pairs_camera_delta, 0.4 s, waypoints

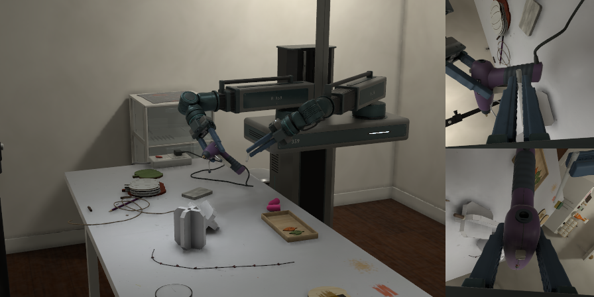R -20 17 1986, 42 73 -53, 65 -66 -39, 37. L 95 10 2013, -80 54 28, 59 79 17, 6. Camera 1446, -1 -97 -25

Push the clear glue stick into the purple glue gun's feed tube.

R: position x=+0 y=+0 z=+0 rotation rx=+0.0 ry=+0.0 rz=+0.0 grip=-37 | L: position x=-40 y=-45 z=+109 rotation rx=-1.9 ry=+7.6 rz=+7.4 grip=-6
